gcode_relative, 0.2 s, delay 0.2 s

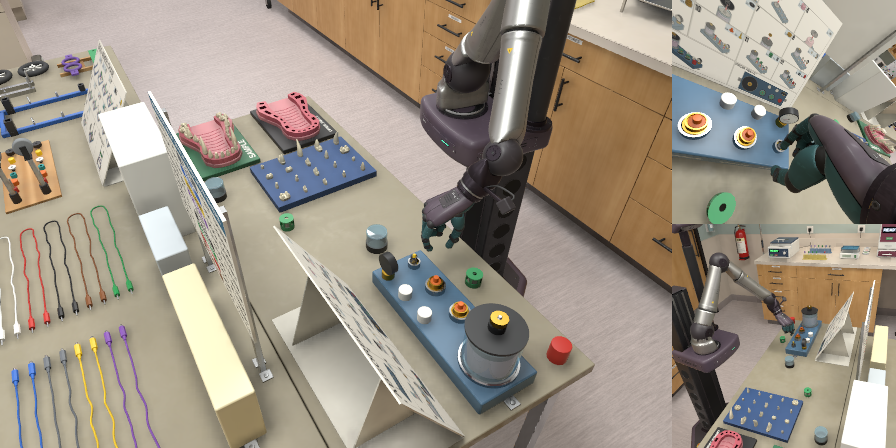R 334 389 112, 0 0 -100, 98 -19 0, 15, tips 15 25 124, 15 69 125, 7 43 72, -10 41 62, -22 40 57. Base. Camera 793 1079 923, -23 -70 -67, -94 35 -5

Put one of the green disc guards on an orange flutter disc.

G91 G1 X0.4 Y-0.2 Z-0.1 A0.0 B0.0 C0.0 S15.2
M100 (ring) 0.1 0.0 1.7
M100 (little) 1.0 -0.6 1.4
